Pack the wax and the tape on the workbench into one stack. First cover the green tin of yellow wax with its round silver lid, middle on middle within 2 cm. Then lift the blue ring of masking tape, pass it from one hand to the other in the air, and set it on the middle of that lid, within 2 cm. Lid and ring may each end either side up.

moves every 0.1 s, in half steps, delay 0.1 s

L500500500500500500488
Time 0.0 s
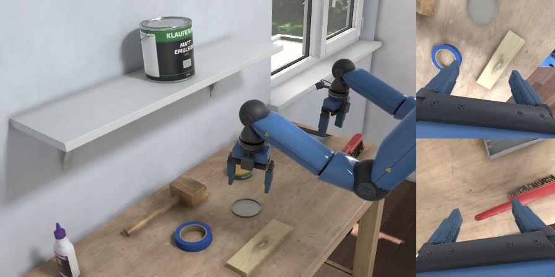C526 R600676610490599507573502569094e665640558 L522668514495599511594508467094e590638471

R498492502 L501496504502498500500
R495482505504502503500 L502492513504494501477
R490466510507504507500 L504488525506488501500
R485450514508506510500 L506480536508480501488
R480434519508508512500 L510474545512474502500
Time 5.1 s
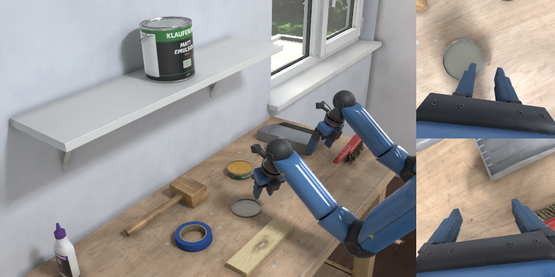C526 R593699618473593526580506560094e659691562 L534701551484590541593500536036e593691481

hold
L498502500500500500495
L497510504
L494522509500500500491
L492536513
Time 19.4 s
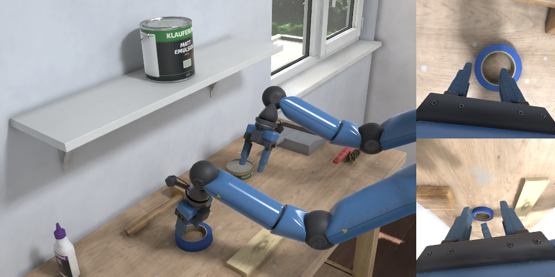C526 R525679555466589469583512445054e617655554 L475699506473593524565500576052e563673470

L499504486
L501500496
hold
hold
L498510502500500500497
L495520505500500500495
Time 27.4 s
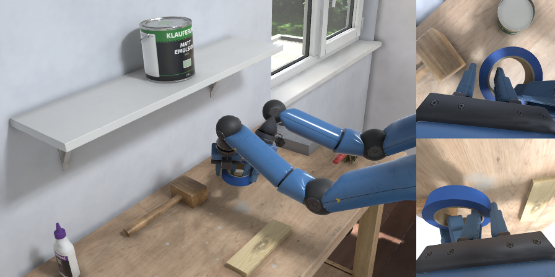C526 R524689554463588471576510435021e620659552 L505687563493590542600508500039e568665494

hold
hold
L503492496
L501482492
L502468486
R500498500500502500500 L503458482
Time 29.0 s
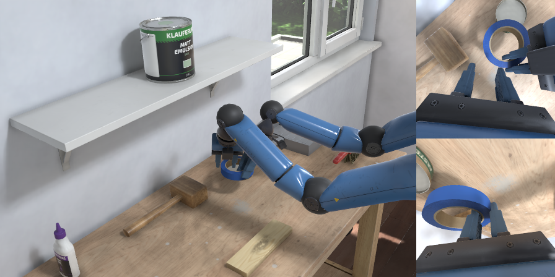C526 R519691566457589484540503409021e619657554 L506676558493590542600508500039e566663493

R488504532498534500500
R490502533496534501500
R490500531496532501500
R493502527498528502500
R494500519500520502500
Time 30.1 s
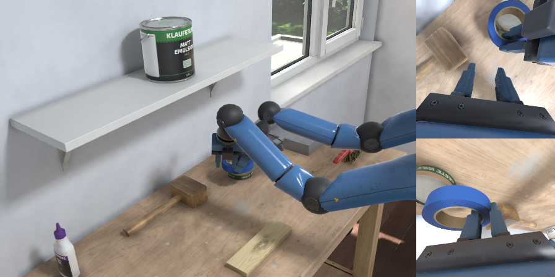C526 R515693577454589499501500400021e618655556 L506676558493590542600508500039e566663493

R504506525
R504510543
R506514556
R508520556
R508526548
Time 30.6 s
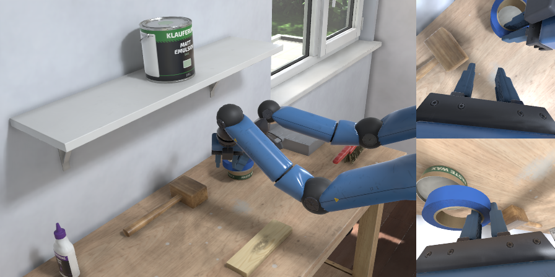C526 R516695586454589499502499400021e618652560 L506676558493590542600508500039e566663493

R507526530
R504522513
R503516505
R502506500
hold
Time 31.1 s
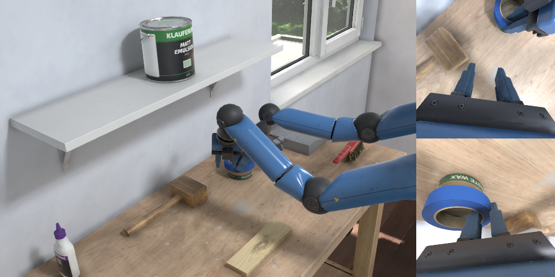C526 R517702593454589499502500400021e619651564 L506676558493590542600508500039e566663493

R500500500
hold
hold
R500498500500500500521
hold
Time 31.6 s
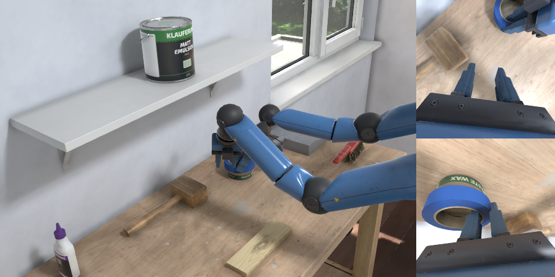C526 R517702593453589499502500400021e619651564 L506676558493590542600508500039e566663493

hold
hold
R502500498
hold
R502498500
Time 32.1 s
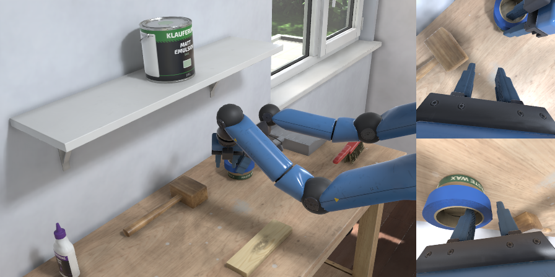C526 R517702593454589499502500400042e619651564 L506676558493590542600508500039e566663493

R504488501
R510476500
R518456499
R526436501500500500534
R526428501
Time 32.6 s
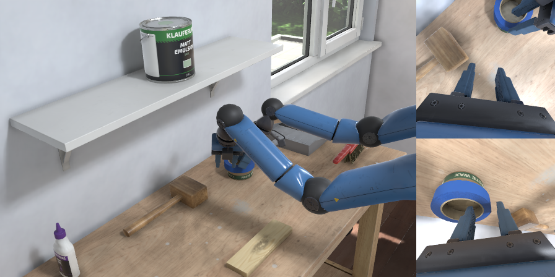C526 R520695593453588499501500400042e620654564 L506676558493590542600508500039e566663493

R522428500
R514442499
R506460499
R502480498
hold
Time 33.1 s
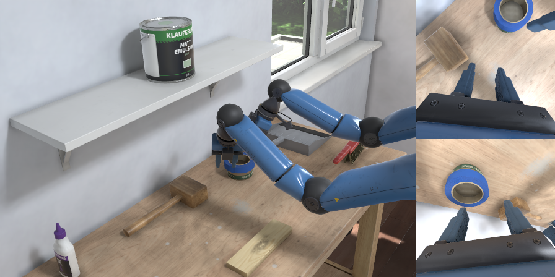C526 R524680593453588499501500400075e621655565 L506676558493590542600508500039e566663493

R500498500
hold
hold
hold
hold
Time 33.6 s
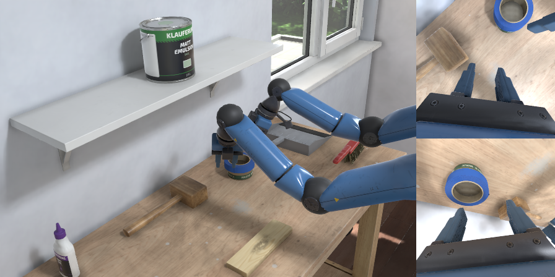C526 R524680593454589499502500400076e621655565 L506676558493590542600508500039e566663493

hold
hold
hold
hold
hold
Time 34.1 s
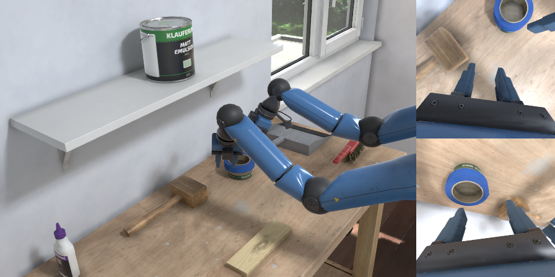C526 R524680593454589499502500400076e621655565 L506676558493590542600508500039e566663493

done
